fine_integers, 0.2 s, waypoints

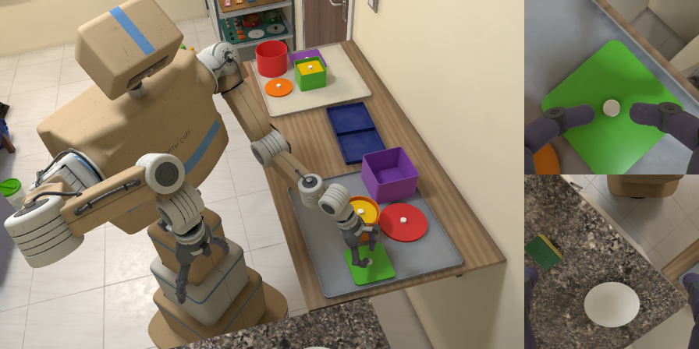R 352 -210 1242, 0 0 -100, 0 100 0, 126, tips 0 -74 146, 0 74 147. L 579 187 951, 49 7 -87, 12 -99 -1, 27, tips 0 23 130, 0 -21 131. Base. Camera 805 -495 2095, -44 51 -74, 81 58 -9
35231,-20990,124180,-10,-31411,-8,12610,0,-7439,14612,0,7364,14674,57887,18739,95093,-29955,-1848,-7912,2746,0,2260,12996,0,-2146,13096,0,0,0

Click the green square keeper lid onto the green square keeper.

35219,-20946,124179,-13,-31405,-1,12610,0,-7436,14613,0,7360,14675,57839,18739,94623,-29982,-1842,-7983,2725,0,2274,12998,0,-2156,13088,13,-7,-1
